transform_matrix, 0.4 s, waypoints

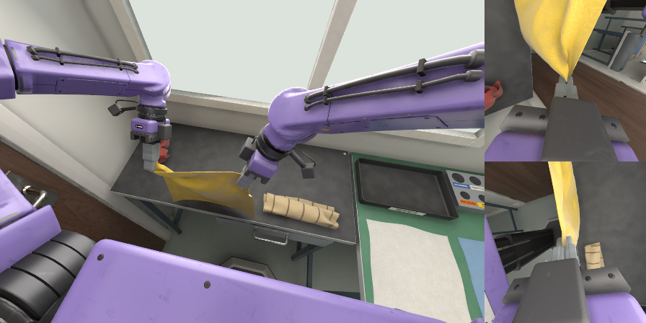R 328 56 1047, -19 38 -91, 98 -1 -21, 5. L 334 309 1021, -67 1 -74, -74 1 67, 2. Base. Head 12 58. Camera 117 15 1478, 52 11 -85, 21 -98 0
right matrix: 0.086 0.978 -0.191 0.328 0.926 -0.008 0.377 0.056 0.367 -0.209 -0.906 1.047; gripper: 0.005
left matrix: -0.012 -0.742 -0.670 0.334 -1.000 0.008 0.009 0.309 -0.002 0.670 -0.742 1.021; gripper: 0.002
base: 0.000 0.000 0.000
head: 0.211 1.013

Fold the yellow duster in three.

right matrix: 0.080 0.986 -0.148 0.354 0.924 -0.018 0.383 0.061 0.375 -0.167 -0.912 1.022; gripper: 0.000
left matrix: -0.012 -0.786 -0.618 0.357 -1.000 0.011 0.005 0.314 0.002 0.618 -0.786 0.997; gripper: 0.000
